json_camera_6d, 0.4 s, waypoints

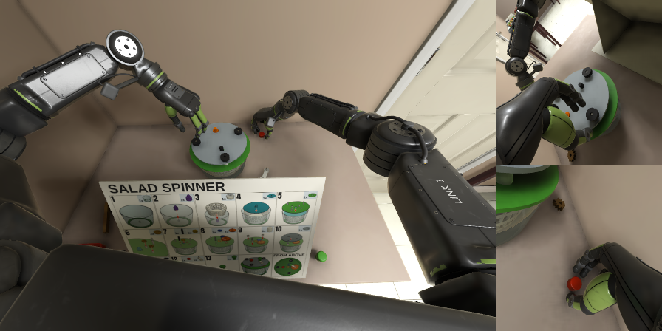R 55 -132 745, 0 56 83, -76 -55 36, 35, tips 15 22 125, 24 72 126, 6 72 125, -10 40 66, -21 39 60. L -169 -103 533, 0 55 84, -96 -23 15, 36, tips 15 -21 125, 24 -72 125, 6 -72 125, -10 -41 62, -22 -40 56. Base. Head 9 56. Camera 560, 0 -56 -83
{"right": {"position": [0.055, -0.132, 0.745], "rotation": [-0.656, 0.626, -0.423, -0.755, -0.546, 0.363], "gripper": 0.035, "thumb": [0.015, 0.022, 0.125], "index": [0.024, 0.072, 0.126], "middle": [0.006, 0.072, 0.125], "ring": [-0.010, 0.040, 0.066], "little": [-0.021, 0.039, 0.060]}, "left": {"position": [-0.169, -0.103, 0.533], "rotation": [-0.269, 0.804, -0.530, -0.963, -0.226, 0.146], "gripper": 0.036, "thumb": [0.015, -0.021, 0.125], "index": [0.024, -0.072, 0.125], "middle": [0.006, -0.072, 0.125], "ring": [-0.010, -0.041, 0.062], "little": [-0.022, -0.040, 0.056]}, "base": [0.000, 0.000, 0.000], "head": [0.150, 0.978]}

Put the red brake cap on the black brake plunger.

{"right": {"position": [0.054, -0.131, 0.745], "rotation": [-0.662, 0.621, -0.420, -0.749, -0.551, 0.368], "gripper": 0.035, "thumb": [0.016, 0.022, 0.125], "index": [0.024, 0.072, 0.126], "middle": [0.006, 0.072, 0.125], "ring": [-0.010, 0.040, 0.066], "little": [-0.021, 0.039, 0.060]}, "left": {"position": [-0.249, -0.170, 0.555], "rotation": [0.090, 0.831, -0.549, -0.996, 0.074, -0.052], "gripper": 0.034, "thumb": [0.015, -0.022, 0.125], "index": [0.024, -0.072, 0.125], "middle": [0.006, -0.072, 0.125], "ring": [-0.010, -0.041, 0.064], "little": [-0.021, -0.039, 0.060]}, "base": [0.000, 0.000, 0.000], "head": [0.150, 0.978]}
